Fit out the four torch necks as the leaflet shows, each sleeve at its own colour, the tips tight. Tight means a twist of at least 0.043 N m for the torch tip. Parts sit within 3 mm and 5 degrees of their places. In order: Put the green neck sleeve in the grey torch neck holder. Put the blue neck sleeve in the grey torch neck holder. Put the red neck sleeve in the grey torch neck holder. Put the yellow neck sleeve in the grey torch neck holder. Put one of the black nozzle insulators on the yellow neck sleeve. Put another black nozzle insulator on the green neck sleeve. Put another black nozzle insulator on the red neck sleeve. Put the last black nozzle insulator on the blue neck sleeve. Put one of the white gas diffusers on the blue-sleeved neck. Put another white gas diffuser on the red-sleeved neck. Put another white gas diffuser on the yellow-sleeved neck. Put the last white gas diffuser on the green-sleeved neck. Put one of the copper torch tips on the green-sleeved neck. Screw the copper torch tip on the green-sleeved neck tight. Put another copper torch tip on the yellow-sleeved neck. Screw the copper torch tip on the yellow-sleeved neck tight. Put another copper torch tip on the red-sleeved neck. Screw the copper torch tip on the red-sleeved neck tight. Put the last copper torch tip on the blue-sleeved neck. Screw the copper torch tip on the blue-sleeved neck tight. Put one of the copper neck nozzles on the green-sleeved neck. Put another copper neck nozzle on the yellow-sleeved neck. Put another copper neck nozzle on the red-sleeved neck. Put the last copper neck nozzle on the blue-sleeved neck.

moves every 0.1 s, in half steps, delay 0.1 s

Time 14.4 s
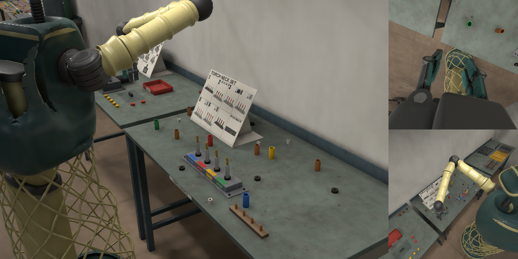C526 R413666757499600500557500418055e502573685

R568576511499512498500
R561582509500510500500
R552588508502506499500
R539592507e513556501
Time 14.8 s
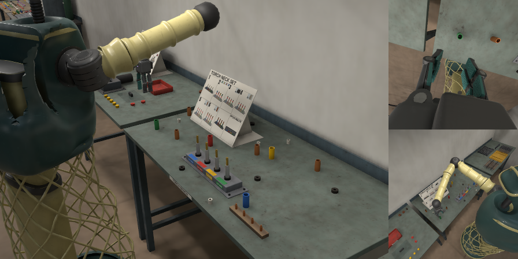C526 R429684760499600499550500413055e508583680

R525588505
R514580503
R505566502
R501554502
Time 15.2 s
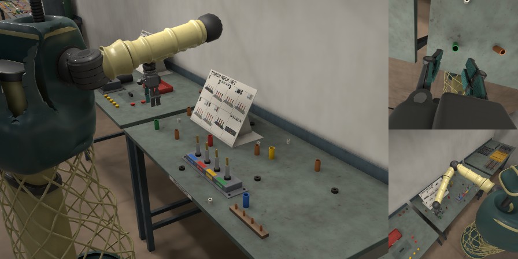C526 R436703761500600500549500413055e510595682

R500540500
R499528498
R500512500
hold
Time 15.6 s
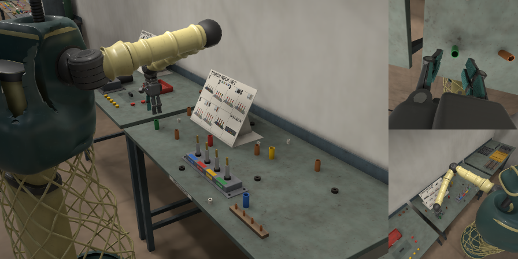C526 R436713761500600500549500413055e509600684

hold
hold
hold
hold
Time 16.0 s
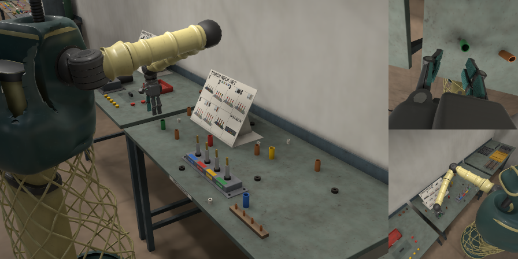C526 R436713761500600500549500413055e509600684

hold
R508504497500500500503
R520508497500500500496
R532510494
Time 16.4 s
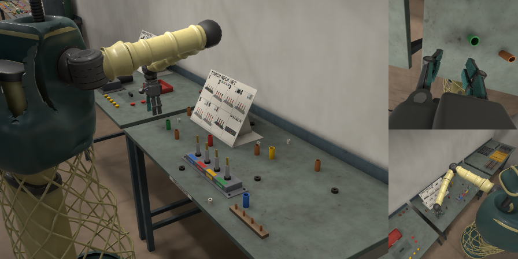C526 R437714761500600500549500413057e510600683

R540514494500500500496e514512475
R544526492
R544536492
R531540497
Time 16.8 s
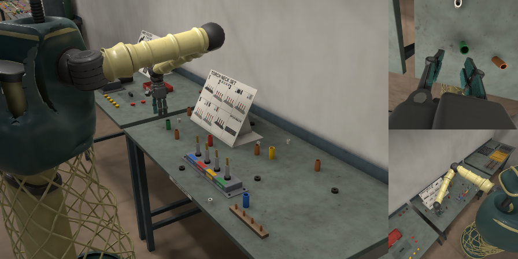C526 R445718759500600500549500413049e513603678

R517542500499500498496
R506540500
R502534499
R500524500500500500500
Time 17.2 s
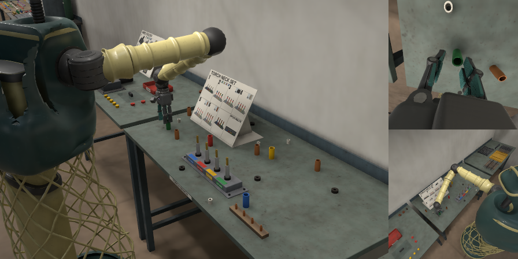C526 R450727759500600499549499413045e513607678

R499514498
R497508499
R498502501
hold
